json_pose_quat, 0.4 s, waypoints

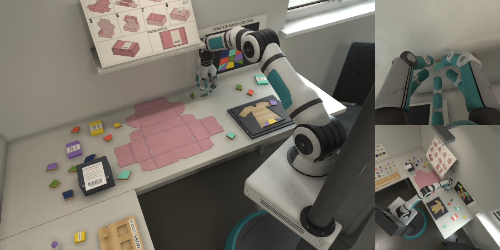R 719 -200 849, -2 0 -100, 100 4 -1, 35, tips 0 -25 147, 24 -8 147, 15 21 147, -15 21 147, -24 -8 147. Base. Camera -94 657 1688, 55 -48 -68, -69 -72 -6
{"arm": {"position": [0.719, -0.200, 0.849], "rotation": [0.006, -0.692, -0.722, 0.005], "gripper": 0.035, "thumb": [0.000, -0.025, 0.147], "index": [0.024, -0.008, 0.147], "middle": [0.015, 0.021, 0.147], "ring": [-0.015, 0.021, 0.147], "little": [-0.024, -0.008, 0.147]}, "base": [0.000, 0.000, 0.000]}

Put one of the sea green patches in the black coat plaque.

{"arm": {"position": [0.727, -0.200, 0.841], "rotation": [0.003, -0.692, -0.722, 0.002], "index": [0.025, -0.008, 0.147], "middle": [0.016, 0.021, 0.147], "little": [-0.024, -0.009, 0.147]}}
